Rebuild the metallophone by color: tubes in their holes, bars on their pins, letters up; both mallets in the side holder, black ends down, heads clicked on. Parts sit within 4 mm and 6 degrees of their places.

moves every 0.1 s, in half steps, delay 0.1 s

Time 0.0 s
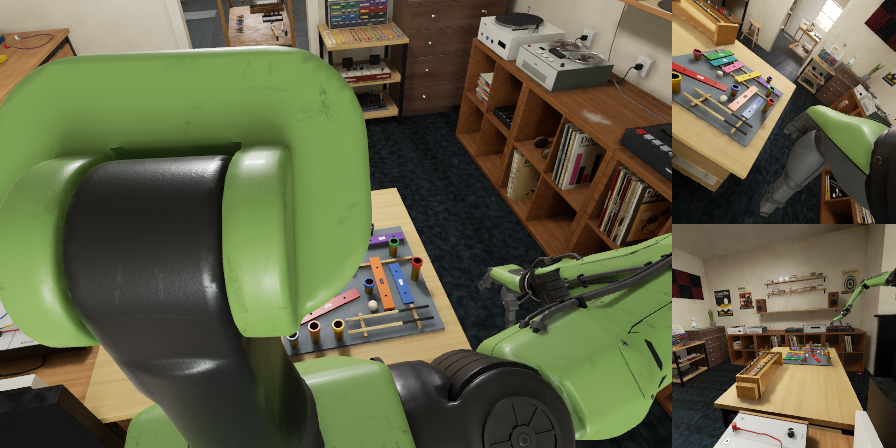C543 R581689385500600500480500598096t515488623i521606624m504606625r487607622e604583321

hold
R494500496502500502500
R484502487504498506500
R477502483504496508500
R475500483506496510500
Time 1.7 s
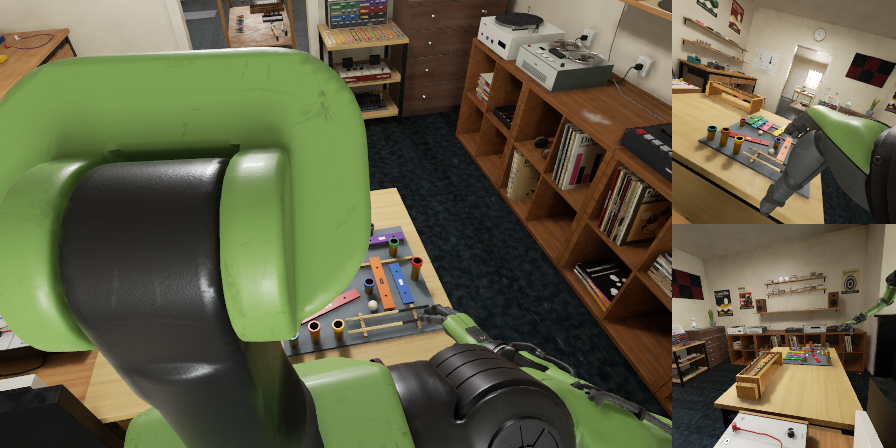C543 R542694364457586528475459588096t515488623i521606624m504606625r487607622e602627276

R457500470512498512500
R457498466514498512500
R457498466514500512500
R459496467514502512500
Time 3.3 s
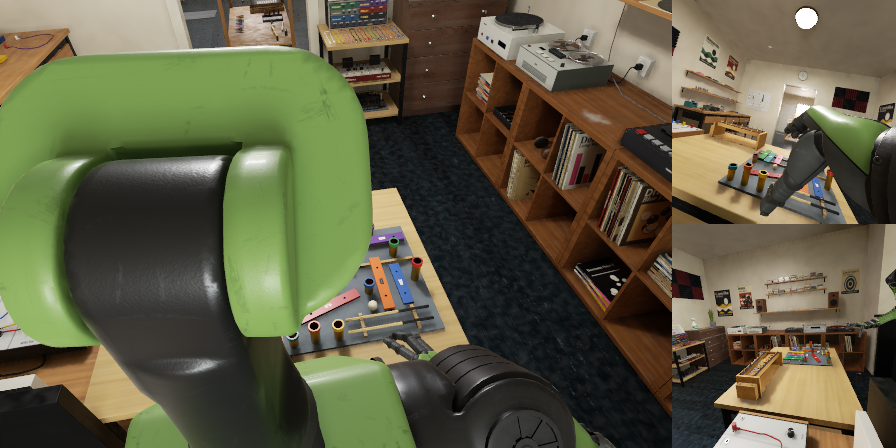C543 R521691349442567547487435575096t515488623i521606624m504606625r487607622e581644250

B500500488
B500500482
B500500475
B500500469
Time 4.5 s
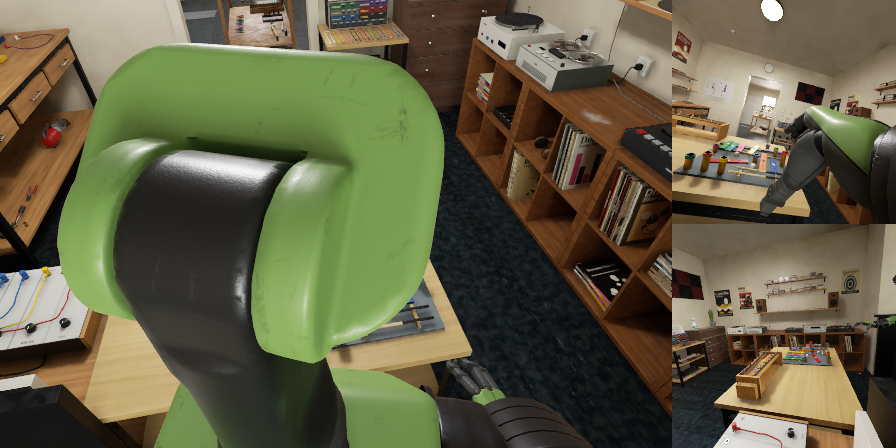C543 R549691334461567563511435575096t515488623i521606624m504606625r487607622e575644223

B500500427
B500500424
B500500422
B500500420
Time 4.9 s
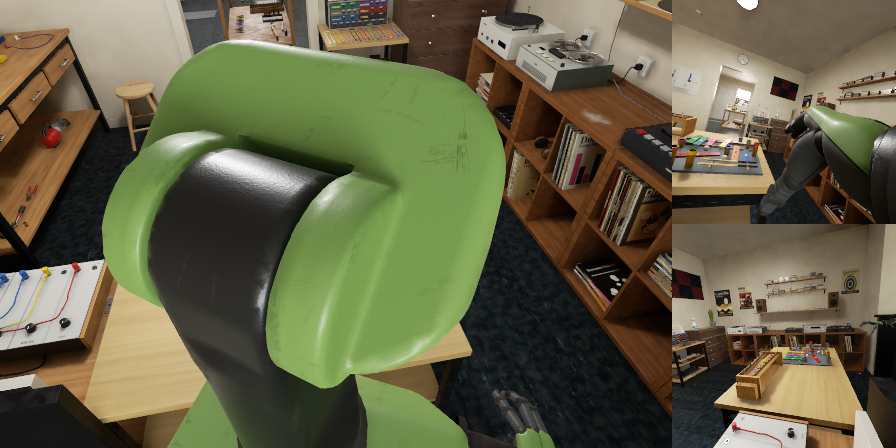C543 R564692319476567570528435571096t515488623i521606624m504606625r487607622e565644205

B500500418
B500500416
B500500414
B500500413
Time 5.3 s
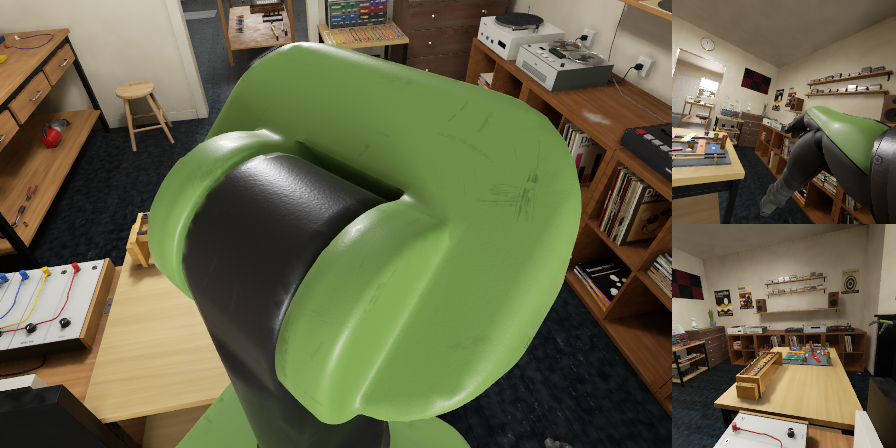C543 R576692298494567574544435562096t515488623i521606624m504606625r487607622e549644189

B500500414
B500500414
B500500414
B500500415
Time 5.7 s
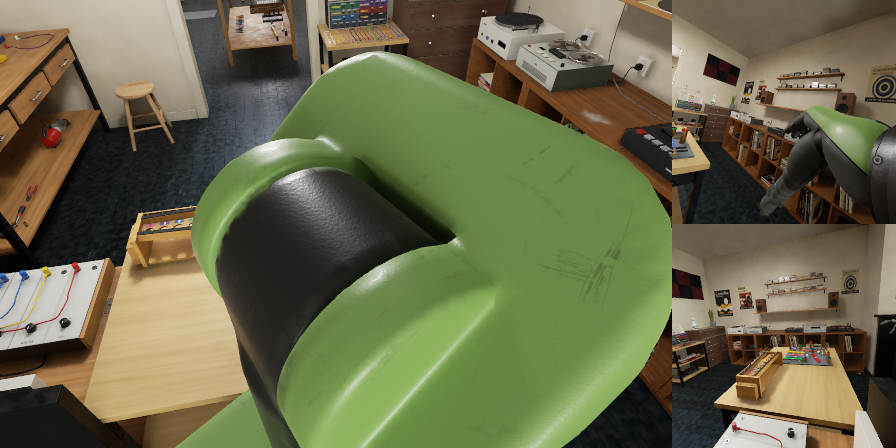C543 R583692274513567573559435548096t515488623i521606624m504606625r487607622e529644175

B500500417
B500500418
B500500421
B500500424
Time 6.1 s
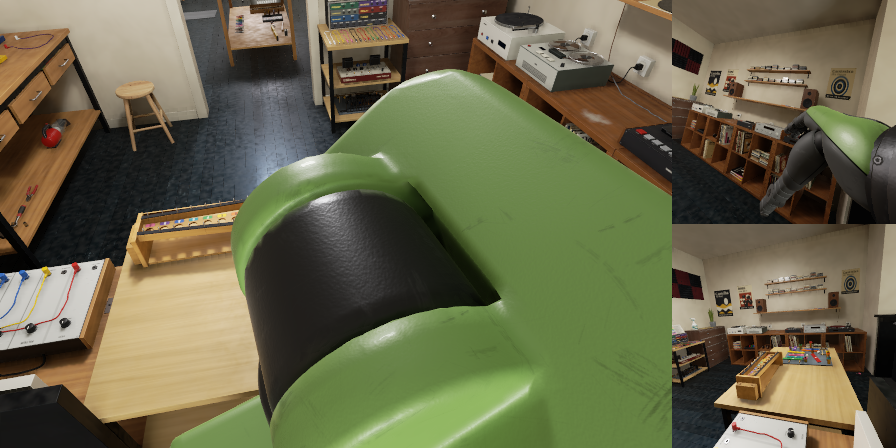C543 R584692250531567568569435532096t515488623i521606624m504606625r487607622e507644168

B500500427
B500500431
B500500434
B500500438
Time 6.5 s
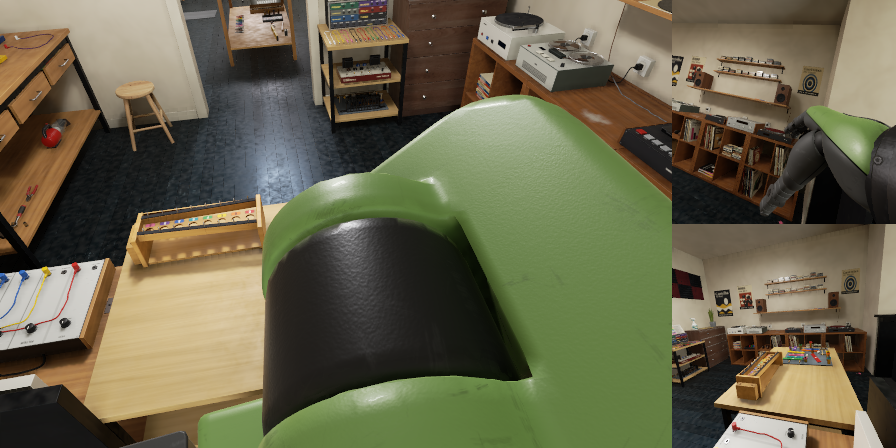C543 R580692230545567560574435517096t515488623i521606624m504606625r487607622e486644166

B500500443
B500500448
B500500452
B500500457
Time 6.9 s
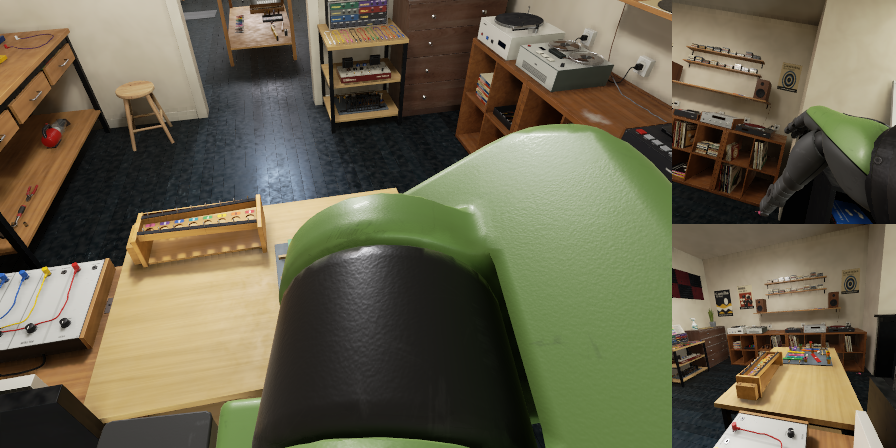C543 R574692215554567551576435504096t515488623i521606624m504606625r487607622e470644168

R500498502 B500500463
B500500469
B500500474
B500500480
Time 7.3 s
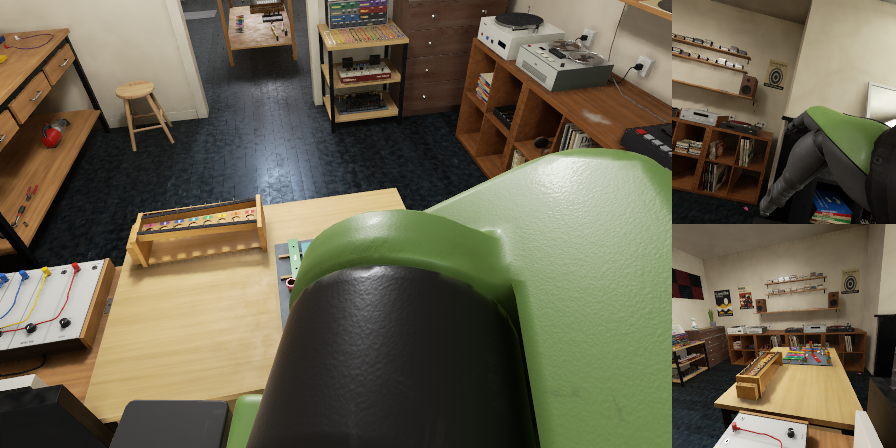C543 R568691207559567545576435496096t515488623i521606624m504606625r487607622e460644171

B500500486
B500500492
hold
hold
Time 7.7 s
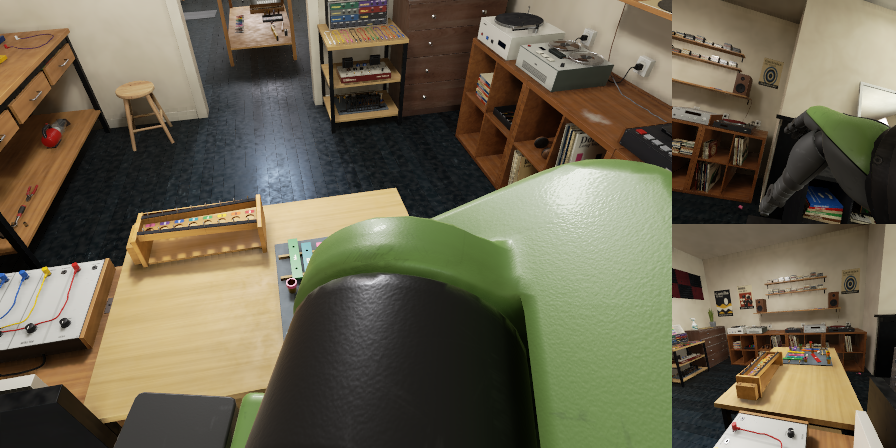C543 R566691204561567543576435493096t515488623i521606624m504606625r487607622e455644172

hold
hold
B503500502
B506500504
B510500507
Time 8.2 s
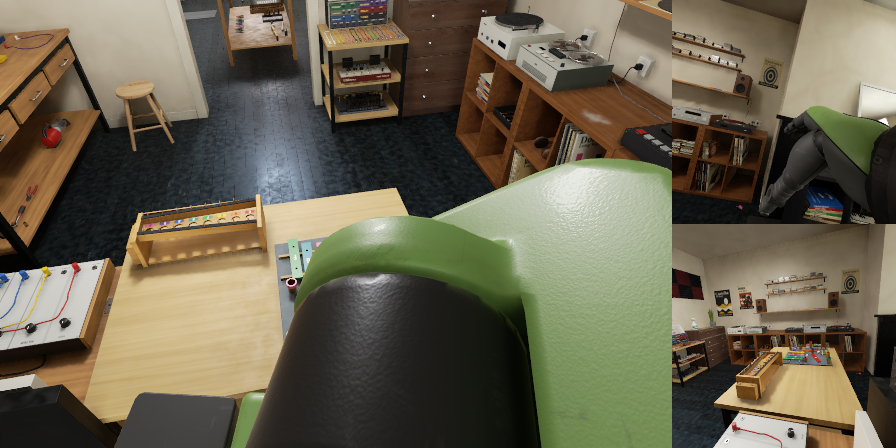C543 R567691204561567543576435493096t515488623i521606624m504606625r487607622e456644172

B513500510
B517500513
B520500515
B523500517
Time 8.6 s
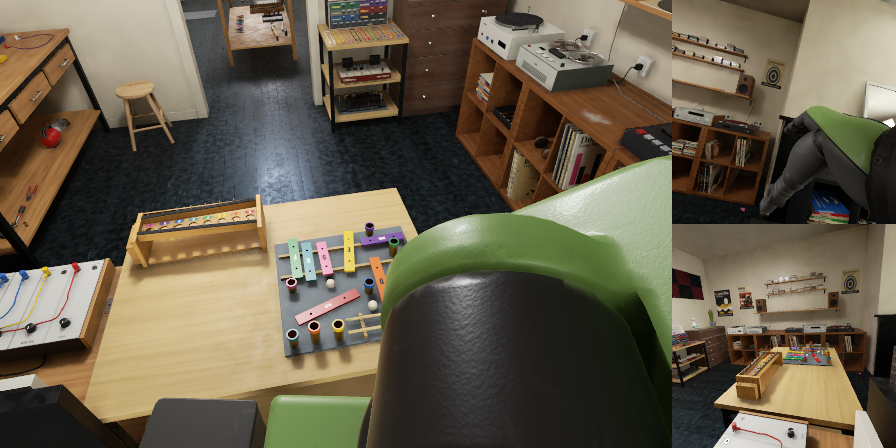C543 R575691206560567545576435495096t515488623i521606624m504606625r487607622e464644171

B527501520
B530501523
B533501524
B536501525
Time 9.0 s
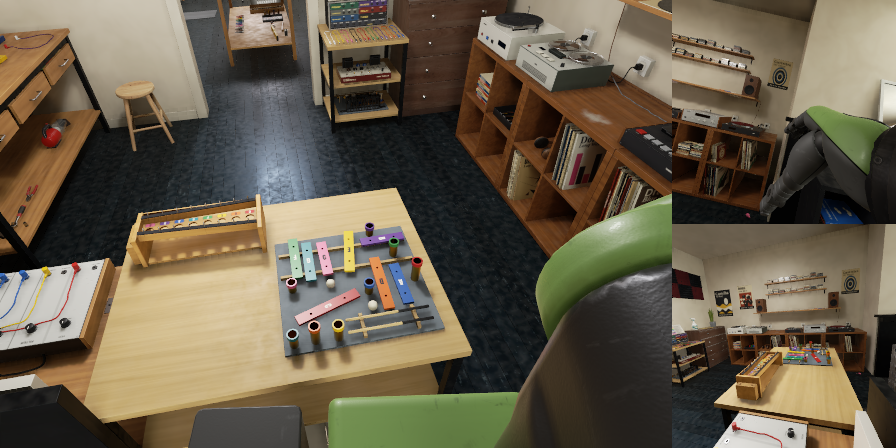C543 R590691211557567549576435500096t515488623i521606624m504606625r487607622e480644169

B540501528
B543501530
B546501533
B548502536
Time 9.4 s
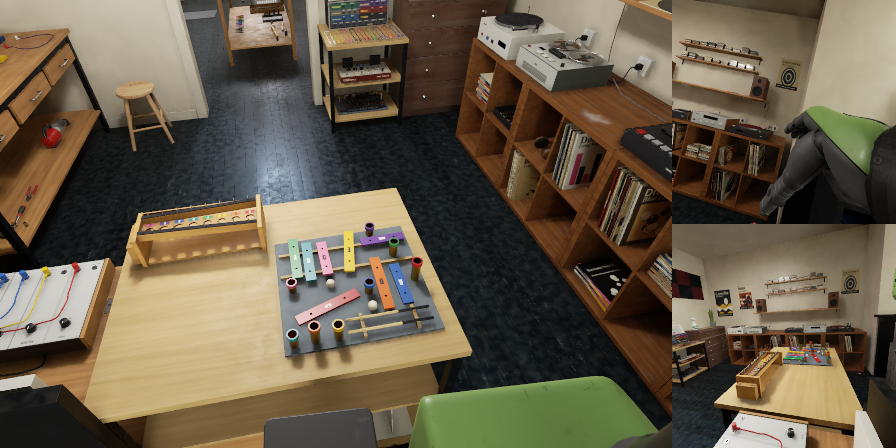C543 R612691219552567553576435507096t515488623i521606624m504606625r487607622e505644168

B551502538
B554502538
B557502539
B559502543
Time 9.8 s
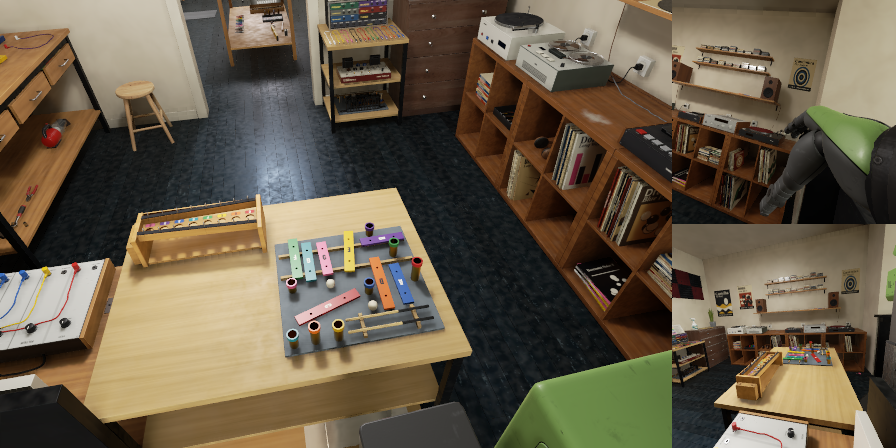C543 R638691234546567559575435515096t515488623i521606624m504606625r487607622e537644170

R502500502 B560503544
B563503546
B565503546
B567503547
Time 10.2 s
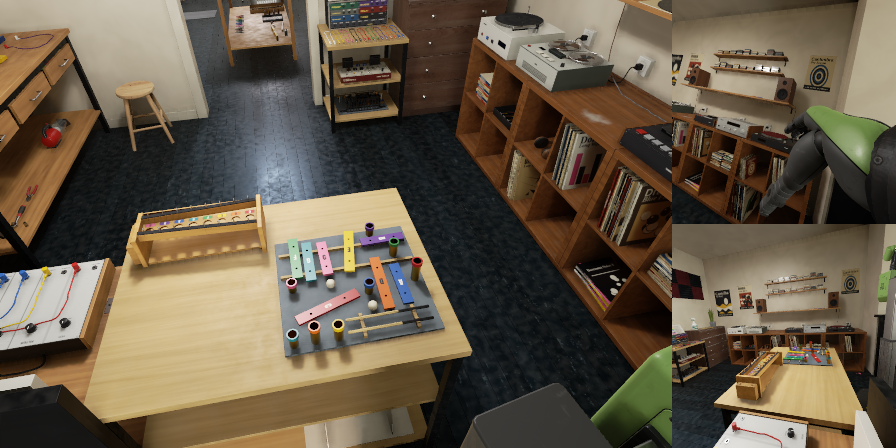C543 R667691254537567565572435526096t515488623i521606624m504606625r487607622e575644177

B568503549
B570504550
B571504551
B572504551
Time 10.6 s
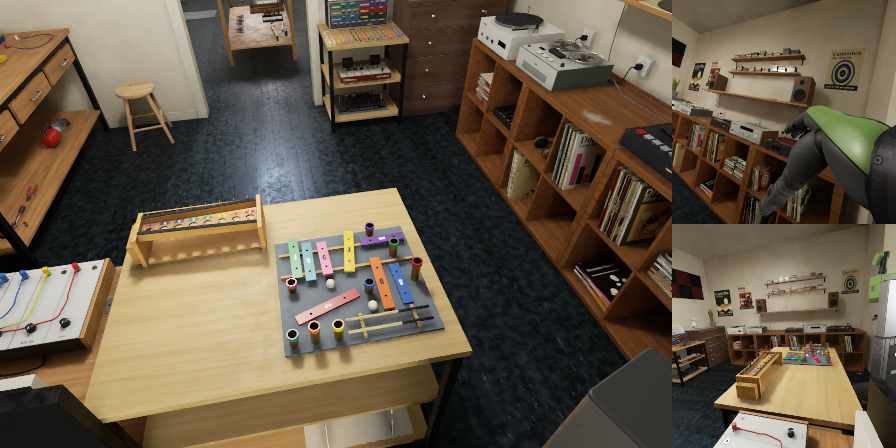C543 R696691282527567570567435536096t515488623i521606624m504606625r487607622e616644191

B573504551
B574504553
B575504553
B576504554
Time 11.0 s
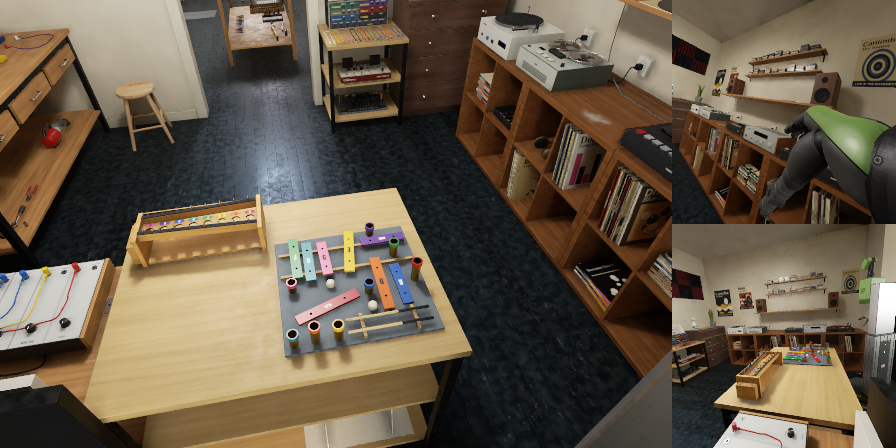C543 R721691315515567573560435547096t515488623i521606624m504606625r487607622e656644213

B577504554
B577505555
B576505555
B576504554
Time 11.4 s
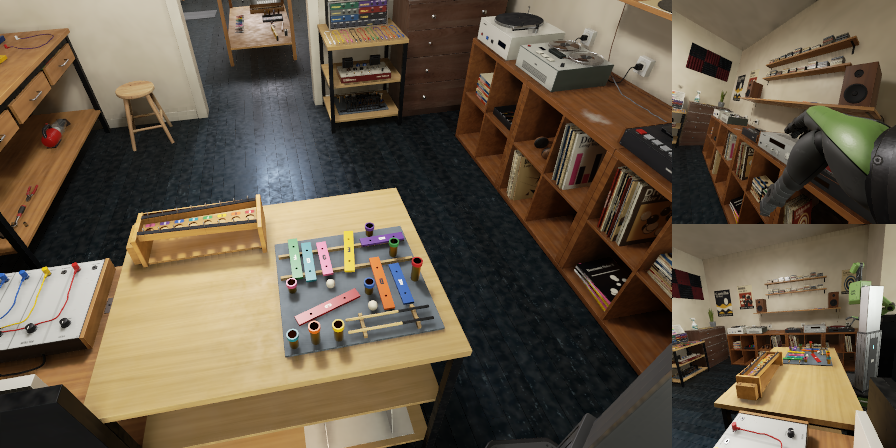C543 R742691354502567574551435556096t515488623i521606624m504606625r487607622e695644243

R497498500 B577504553
B576504554
B576505554
B575504553
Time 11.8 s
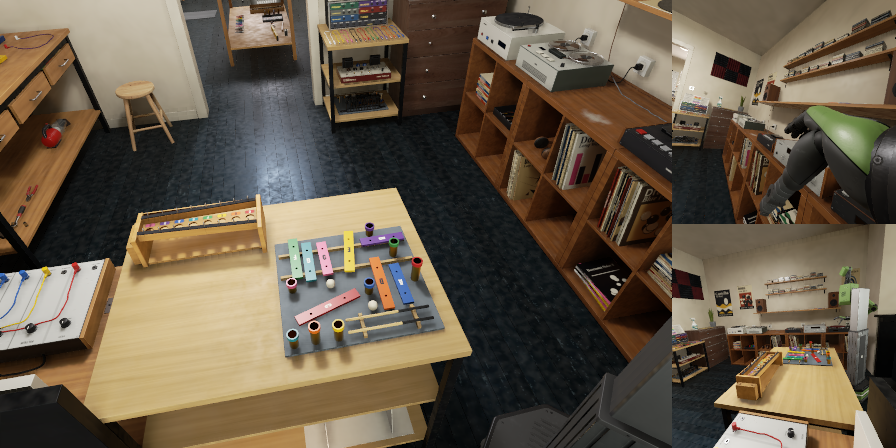C543 R756691396490567574541435564096t515488623i521606624m504606625r487607622e729644278

B574504551
B573504551
B572504551
B571504548
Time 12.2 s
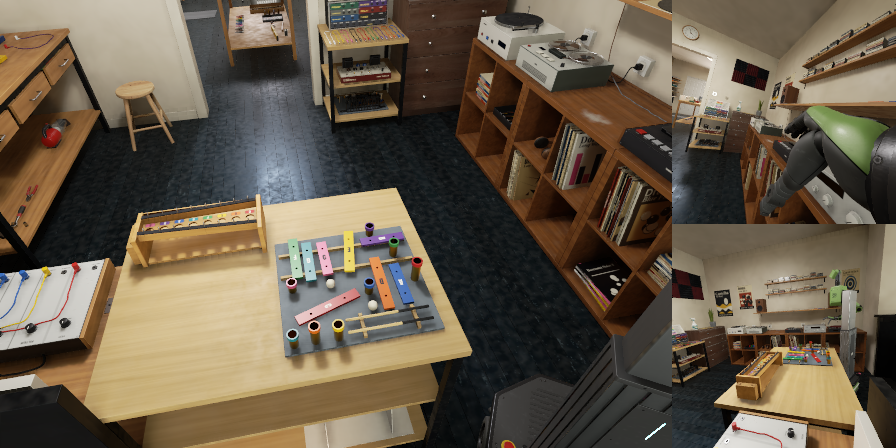C543 R762691438478567571530435570096t515488623i521606624m504606625r487607622e755644318

B569504547
B567503545
B565503544
B564503543
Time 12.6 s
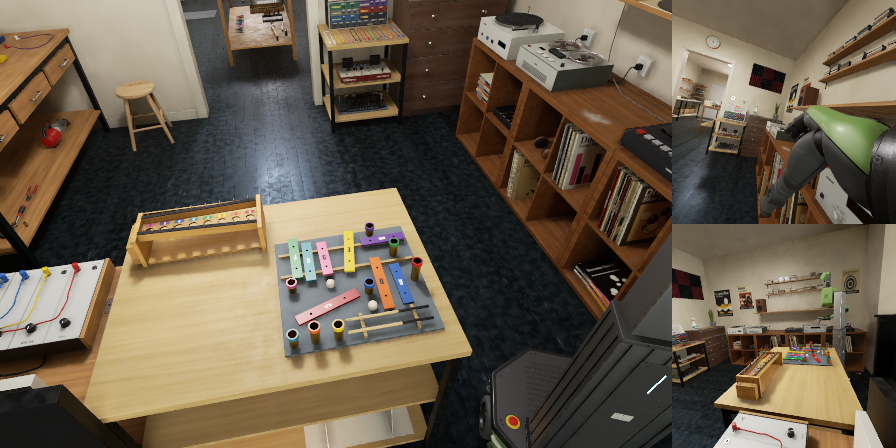C543 R761691478467567567519435574096t515488623i521606624m504606625r487607622e773644358

B562503542
B560502539
B557502538
B555502537
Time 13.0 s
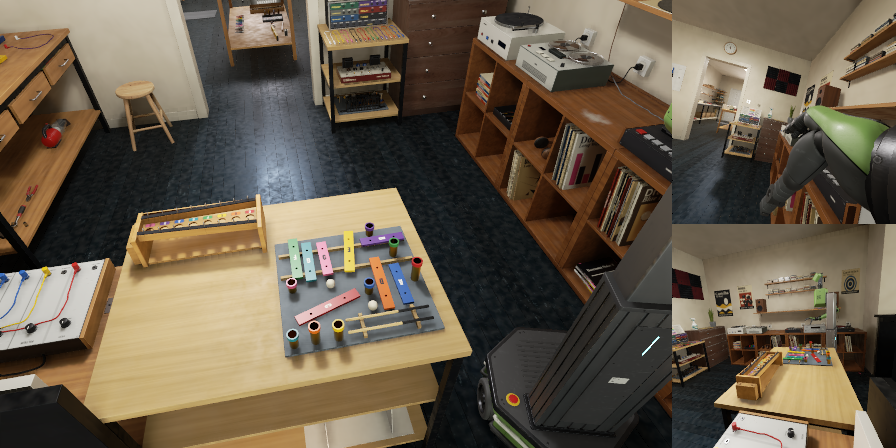C543 R756691513459567562509435576096t515488623i521606624m504606625r487607622e784644396

B553502536
B550501533
B547501531
B544501530
